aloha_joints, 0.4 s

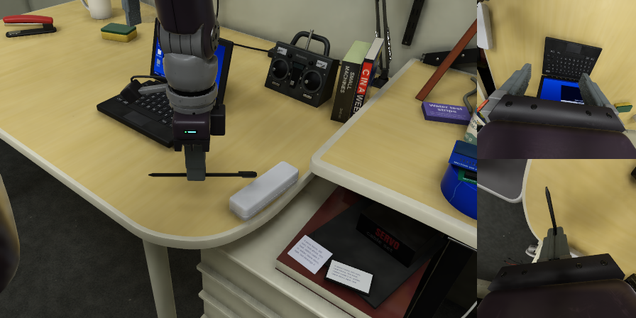R joints -25 61 26 78 0 15 76, 428 -19 78, 0 0 -100, 78 62 0, 5. L joints -1 52 10 78 0 40 1, 543 180 235, 0 0 -100, 0 100 0, 94. Torso joints 741. Camera 84 -355 482, 63 46 -62, 61 -79 2
[-0.019, 0.910, 0.172, 1.366, 0.000, 0.693, 0.019, 1.00, -0.433, 1.066, 0.450, 1.360, 0.008, 0.265, 1.326, 0.05, 0.741]

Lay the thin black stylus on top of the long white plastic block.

[-0.020, 0.910, 0.172, 1.367, 0.000, 0.693, 0.019, 1.00, -0.338, 1.095, 0.412, 1.303, 0.014, 0.335, 0.932, 0.01, 0.741]
